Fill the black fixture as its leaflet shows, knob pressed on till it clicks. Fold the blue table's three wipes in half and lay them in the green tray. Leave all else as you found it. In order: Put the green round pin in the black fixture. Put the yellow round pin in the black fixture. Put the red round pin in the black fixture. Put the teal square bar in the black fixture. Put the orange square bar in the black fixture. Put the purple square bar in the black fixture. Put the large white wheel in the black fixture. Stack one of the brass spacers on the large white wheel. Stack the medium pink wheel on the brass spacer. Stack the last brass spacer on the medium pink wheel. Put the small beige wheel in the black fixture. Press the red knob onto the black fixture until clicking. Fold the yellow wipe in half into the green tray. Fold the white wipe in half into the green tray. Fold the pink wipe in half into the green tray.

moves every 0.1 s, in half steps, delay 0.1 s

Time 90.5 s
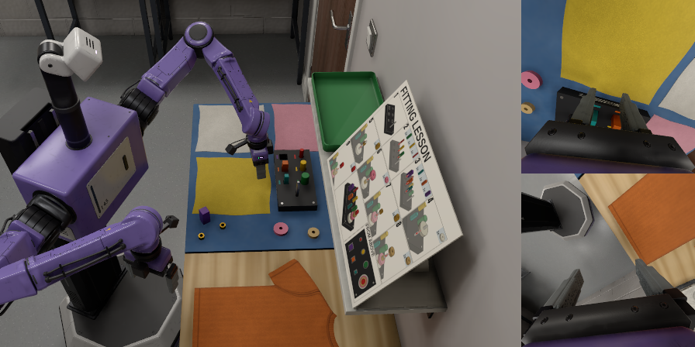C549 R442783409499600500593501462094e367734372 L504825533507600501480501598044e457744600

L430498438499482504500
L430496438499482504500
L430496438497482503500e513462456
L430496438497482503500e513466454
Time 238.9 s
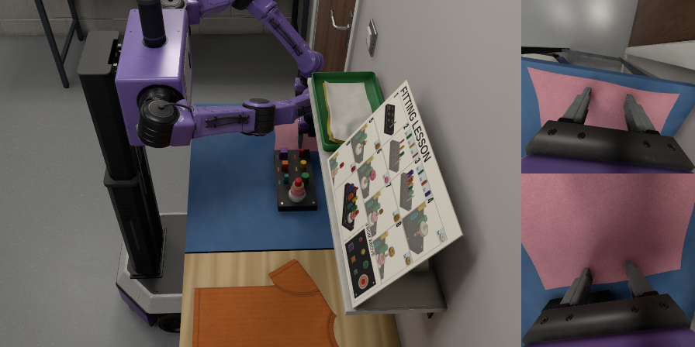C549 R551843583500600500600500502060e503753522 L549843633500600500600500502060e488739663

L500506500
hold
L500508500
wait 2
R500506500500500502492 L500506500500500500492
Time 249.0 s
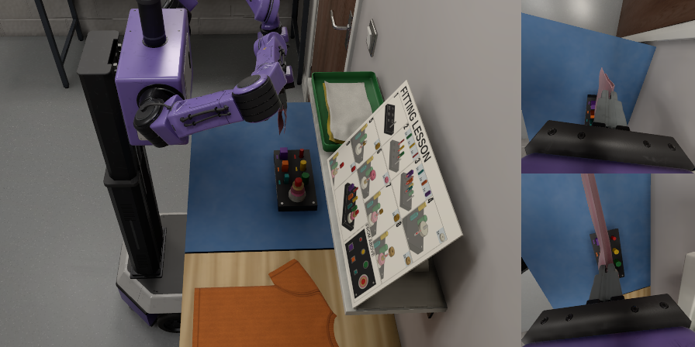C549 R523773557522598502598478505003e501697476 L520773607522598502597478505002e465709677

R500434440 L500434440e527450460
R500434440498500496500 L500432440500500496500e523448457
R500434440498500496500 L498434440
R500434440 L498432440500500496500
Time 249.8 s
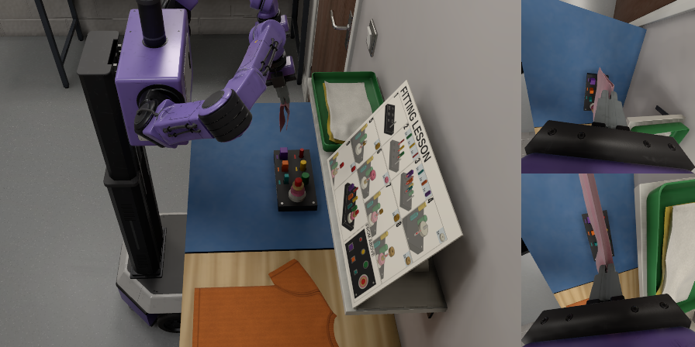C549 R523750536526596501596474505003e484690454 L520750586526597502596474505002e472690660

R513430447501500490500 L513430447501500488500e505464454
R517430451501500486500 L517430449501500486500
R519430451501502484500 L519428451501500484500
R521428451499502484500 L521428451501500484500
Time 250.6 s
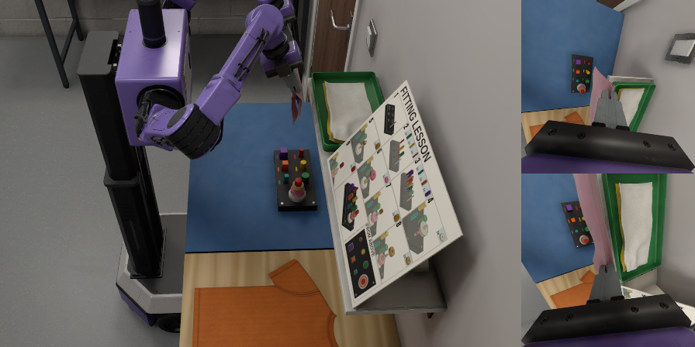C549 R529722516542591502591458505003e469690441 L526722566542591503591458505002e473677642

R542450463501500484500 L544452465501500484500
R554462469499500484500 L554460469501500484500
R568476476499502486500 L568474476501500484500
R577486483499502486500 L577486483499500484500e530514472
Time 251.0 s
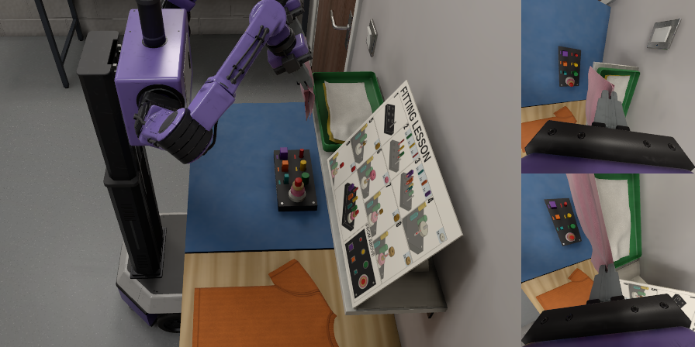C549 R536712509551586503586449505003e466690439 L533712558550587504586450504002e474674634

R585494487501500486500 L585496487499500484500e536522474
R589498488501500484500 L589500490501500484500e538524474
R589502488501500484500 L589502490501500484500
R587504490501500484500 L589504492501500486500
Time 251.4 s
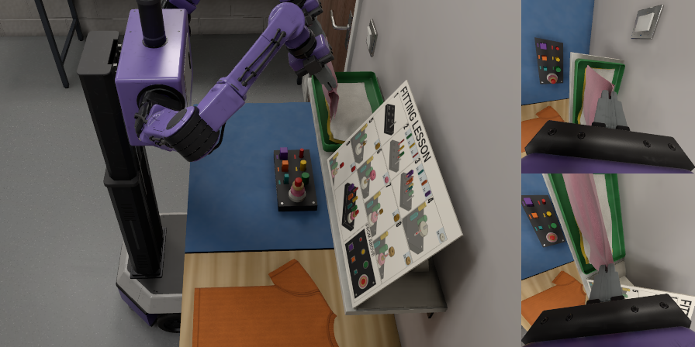C549 R549710506557582502582443505003e470691441 L546711555557582504582443505002e480677628

R585510493 L587510494501502488500
R584514495501500492500 L586514498501502492500
R584518499 L586520502e538536472
R580522503 L584524503e538540472
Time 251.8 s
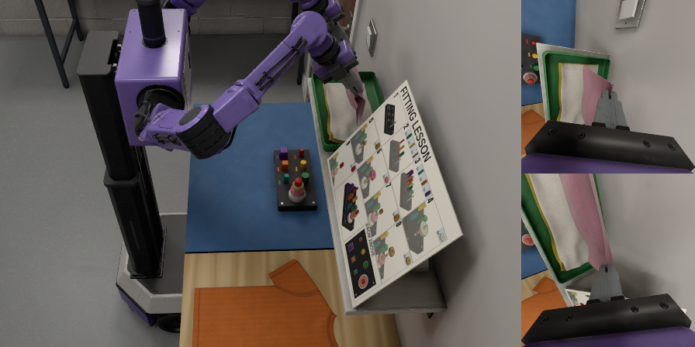C549 R567712503563578502578437504003e476692444 L564712553563578504577437504002e486682622

R570522504 L572524503e534536474
R558520504 L558520504e523528477
R538514502 L540514503e515520485
R522508501 L524510504e511514491
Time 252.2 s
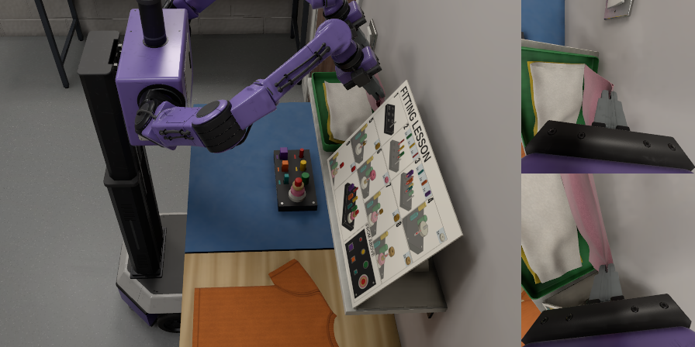C549 R579715503563577502577436504003e483693449 L576715553563577504577437504002e492688616

R510502501 L510504503
L504502502
hold
hold
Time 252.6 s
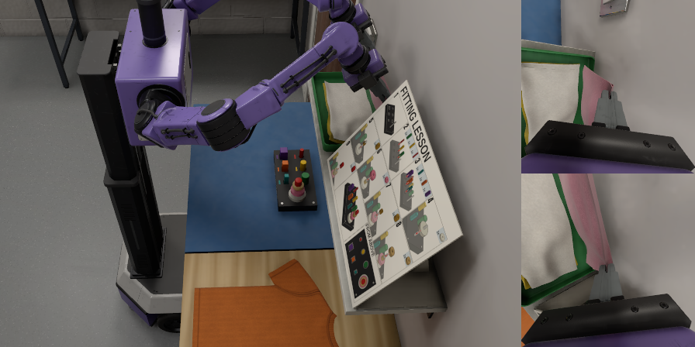C549 R584717504564577502577436504003e485693451 L581717553564577504577436504002e493690615

hold
hold
hold
hold
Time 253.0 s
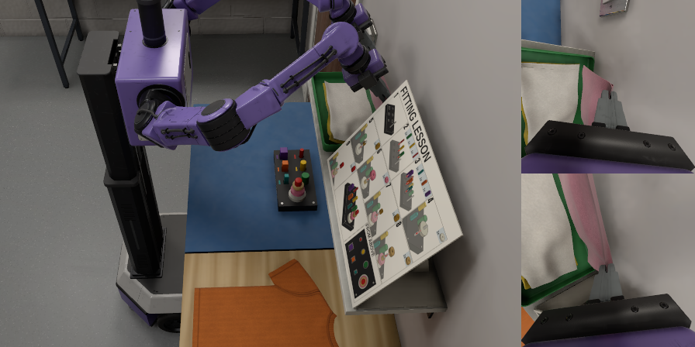C549 R584717504564577503577436504003e485693451 L581717553564577504577436504002e493690615

hold
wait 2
R500502500 L500502500
R500506500 L500504500
R500512500 L500510500
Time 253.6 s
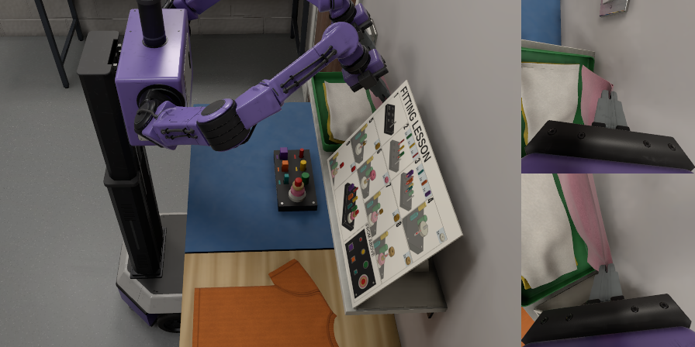C549 R583717504564577503577436504003e485693451 L581717553564577504577436504002e493690615

R502516500502500500500 L502516500
R502522500502500502500 L502524500
R502528500 L502528498498500502500
R496530500500500504500 L494530500500500504500
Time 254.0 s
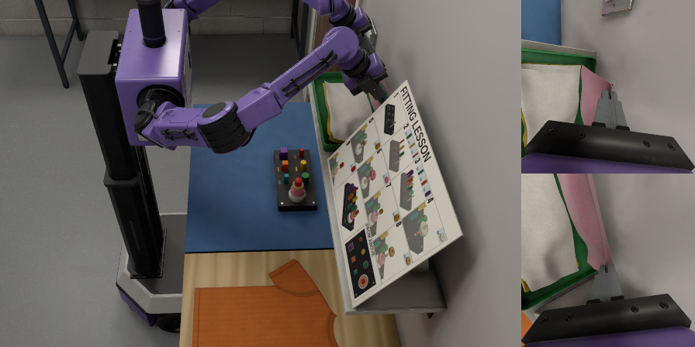C549 R584720504563577503577437504003e485694450 L581721553564577504577436504002e493691615

R488528499500500504500 L486528499500500506500
R480524499500500506500 L478526499500500506500
R476522498500500506500 L474522498500500506500
R474520498500500506500 L474522498499500508500
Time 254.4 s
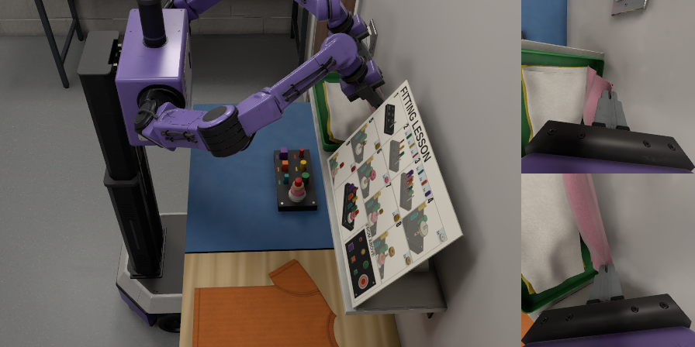C549 R582726503561579503579439504003e485696449 L579726553561579503579439504002e494691617

R474522498500500506500 L474522498499500508500e501504512
R476522496499500508500 L476522498499500508500
R476522498499500508500 L474522498500500506500
R476522498499500508500 L476522500500498506500
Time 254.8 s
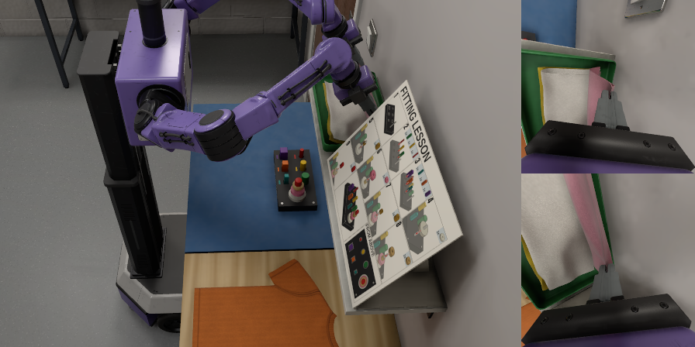C549 R578729503558581503581442504003e483697446 L575730553558582503581442504002e494691619

R474522498500500506500 L474522500499498508500
R474522498500500506500 L474522500499500508500
R474522498500500506500 L474522498499500508500
R474522498499500508500 L474522498499500508500
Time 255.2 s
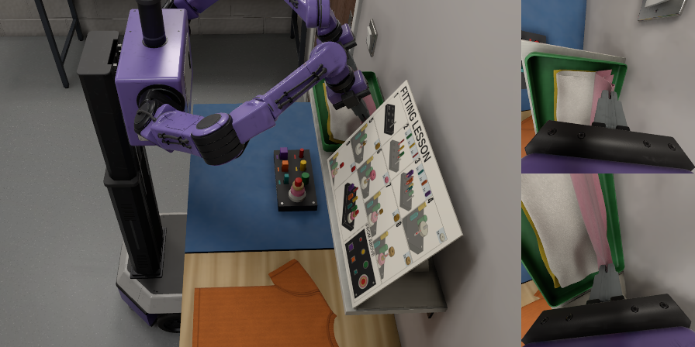C549 R572734503554584503584446504003e482698444 L570734553554584503584446505002e493691621

R474522498499500508500 L474522498499500508500
R474522498499500510500 L474522498499500508500
R476520498499500510500 L474522498499500510500
R474520498499500510500 L474522498499500510500e504506506
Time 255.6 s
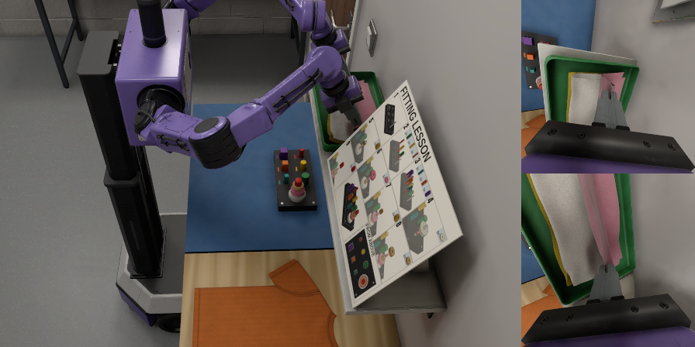C549 R568738503550587503587450504003e481698443 L565738552549587503587450505002e493690622

R474522498499500510500 L476522500499500510500e503508508
R474522498499500512500 L474522498499500510500e504506506
R476520498499500512500 L474522498499500510500
R474520498497500510500 L474522498499500510500
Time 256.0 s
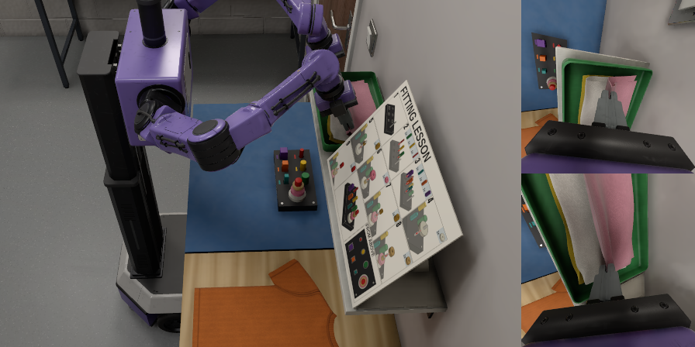C549 R563742502544590503590456504003e480699442 L560742552544590502590456505002e493691623

R476520498499500510500 L476522500499500510500
R478518499499500508500 L478518499499500508500
R482514499500500506500 L482514499500500506500
R486510499500500504500 L488512499
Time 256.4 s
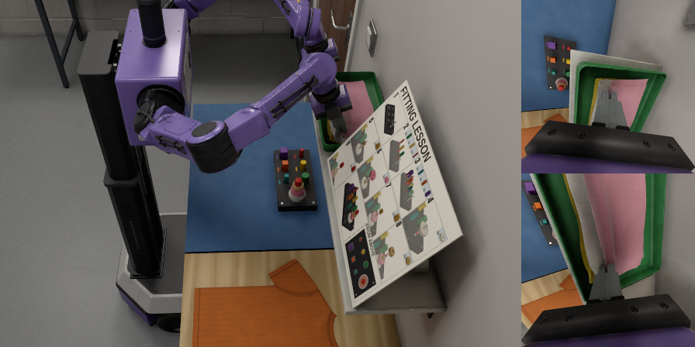C549 R559746502539592503592461505003e479700441 L556746552539592502592461505002e493692624

R492506499 L492508501
R496502500500500502500 L496504502500500502500
hold
hold
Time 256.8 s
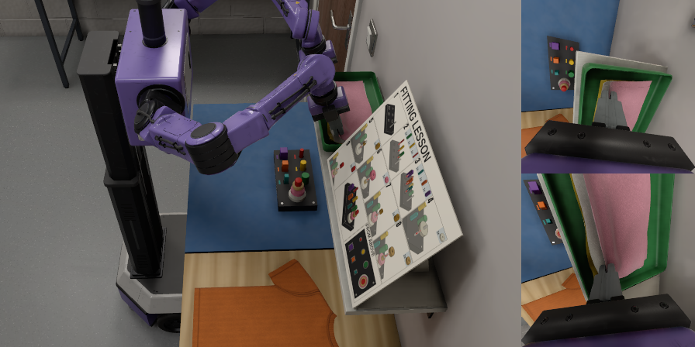C549 R557747502538593502593462505003e479700440 L554747552538593502592462505002e493692625

R500500500
hold
R500500500500500500513 L500500500502500500513
hold
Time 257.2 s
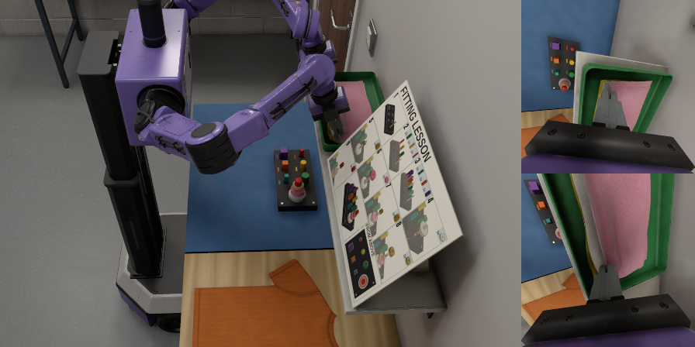C549 R557747502537593502593462505005e479700440 L554748552538593502593462505002e493692625

L500498500500500500500
hold
hold
hold
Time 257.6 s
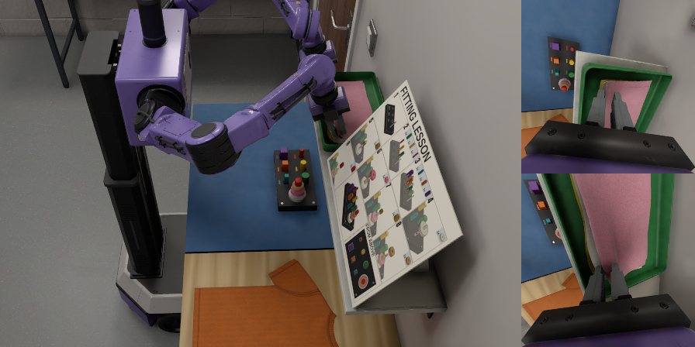C549 R558747502537593502593463505016e479700440 L554747552538593502592462505015e493692624

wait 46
R498496500 L498496500
R494490500 L496490500
R488480499 L492478499
R482470501 L486468499
R472464500 L474460500e488484505
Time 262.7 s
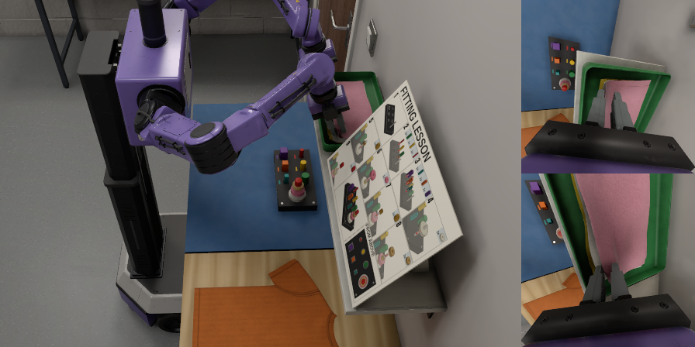C549 R557745502537593502593463505016e478700440 L554746552538593502593462505015e493691624

R462462502498500502500 L460458499500500502500
R452466501 L448462501500500504500
R444472502498500504500 L440468502500500506500
R440480500500500506500 L437478510500500506500
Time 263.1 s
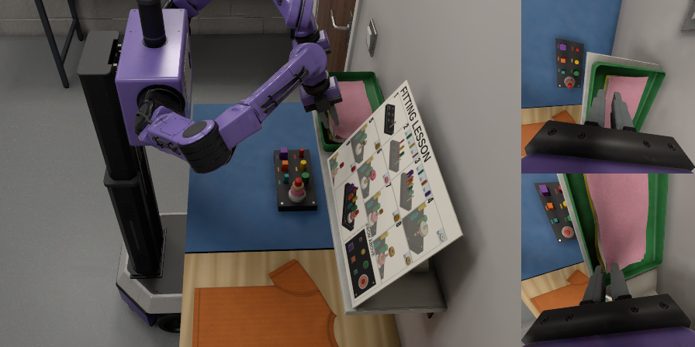C549 R550738502537593502593463505016e475698439 L548739552537593502593463505015e490687626

R438486496499500508500 L437488516500500506500e478484529
R439494490499500508500 L438496522499500508500
R441500488499502508500 L440502526499500508500
R449504487499502508500 L448504527499500508500
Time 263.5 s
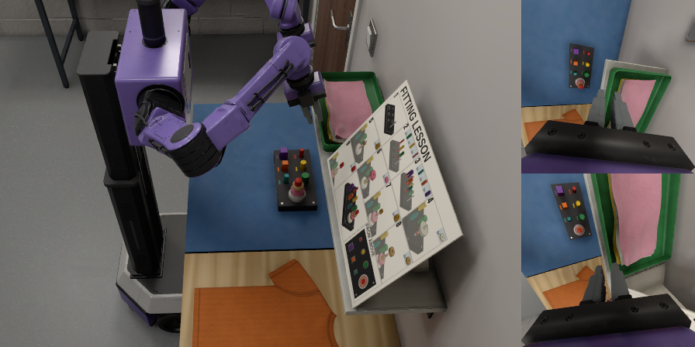C549 R539735502534594502594466505016e470698436 L536736554533594501594467505015e485683631

R457504489 L457506521
R470504492500500504500 L469504514502500504500
R480504495 L481502509
L492500505
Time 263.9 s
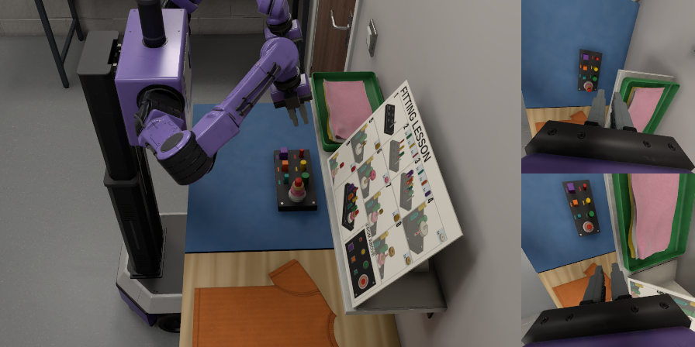C549 R531736500531595501595469504016e466700433 L528736558531595501595469505015e481682636

hold
hold
hold
R496498500500500502540 L496500506500500502540
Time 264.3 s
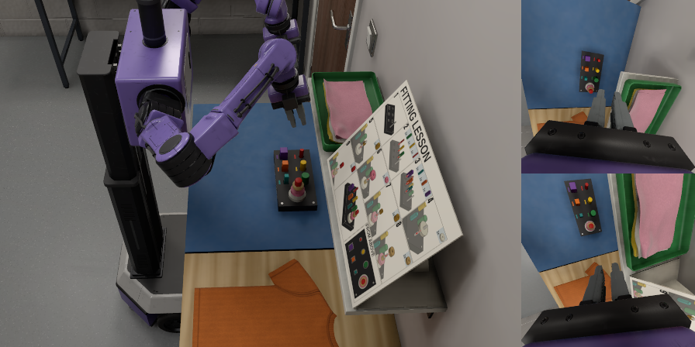C549 R530736499530595501595470504016e465701432 L527736559530595502595470505015e481681637

R492496497500500502540 L491498511500500502540
R484494495500500502540 L482494525500500502540e490506527
R476492494500500502540 L476492537500500502540
R468490494500500504534 L467490550500500504500
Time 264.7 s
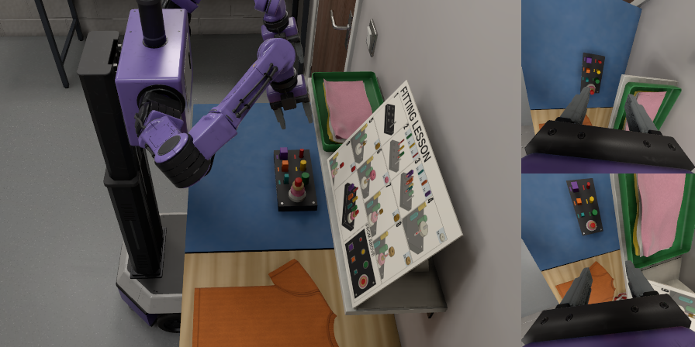C549 R528736499529596501596471505075e464701432 L525736562529596502596471505078e480681639

R464488492500500504500 L460488558500500504500
R463488490500498504500e491516489 L458488561500500504500
R463488490500498504500e495522488 L458488561500500504500
R467490490500500506500 L462490556500500506500
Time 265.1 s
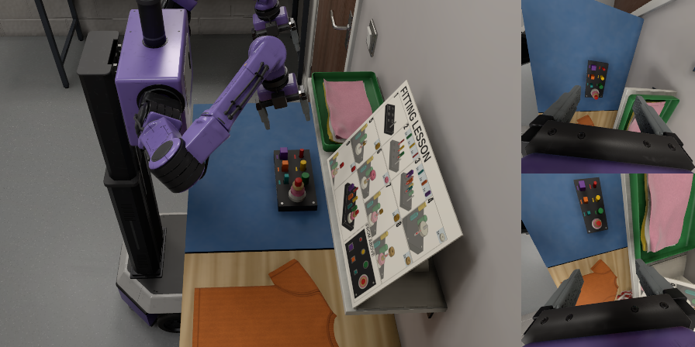C549 R522734498527596501596473505094e462703430 L519734571527596501596473505094e474682649

R472492492 L467492548
R480494495 L476494535
R486494497500500502500 L484496523
L491498511500500502500
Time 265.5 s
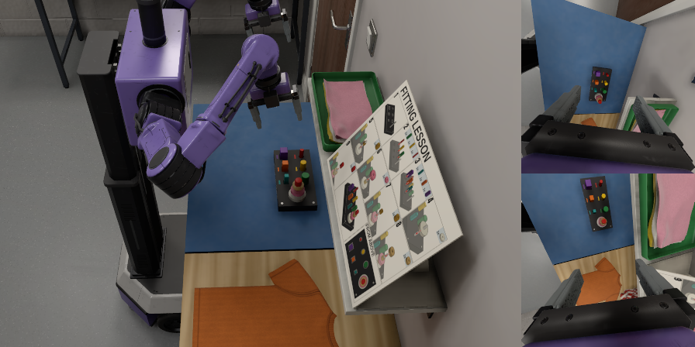C549 R517732496525597501597475505094e460705428 L512732581525597501597475505094e468684658

L498498504
hold
hold
R500500500
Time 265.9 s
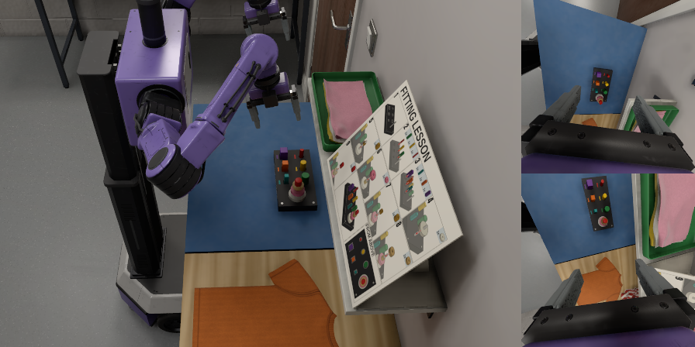C549 R516732496524597501597476505094e460705428 L512732582524597501597476505094e467684659

hold
hold
hold
hold
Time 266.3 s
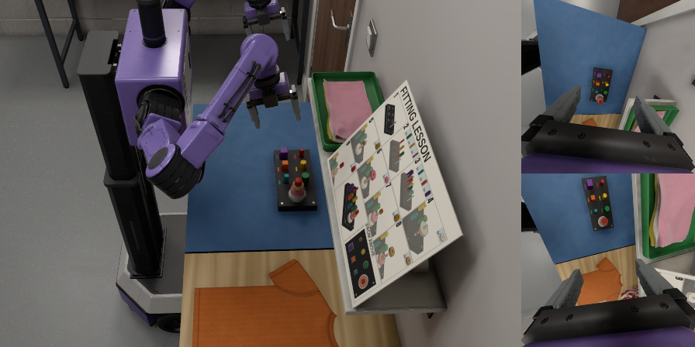C549 R516732496524597501597476505094e460705428 L512732582524597501597476505094e467684659

hold
hold
hold
hold
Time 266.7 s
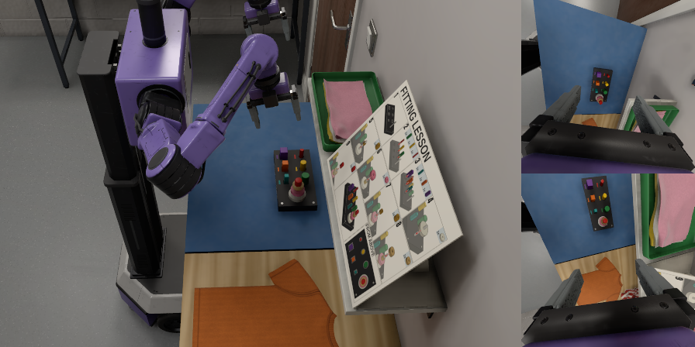C549 R516732496524597501597476505094e460705428 L512732582524597501597476505094e467684659

done
